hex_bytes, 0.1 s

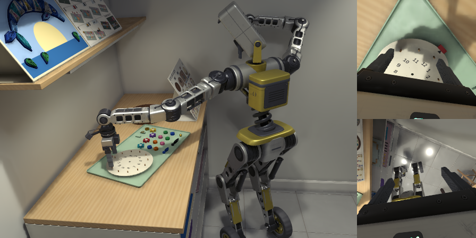R 394 521 1903, 0 100 0, 91 0 41, 110. L -360 774 1228, 1 100 0, -4 0 100, 100. Base. Camera 823, -3 44 90, 100 7 0

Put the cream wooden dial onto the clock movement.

80080080080080080000080A81084F80080080016F800800800
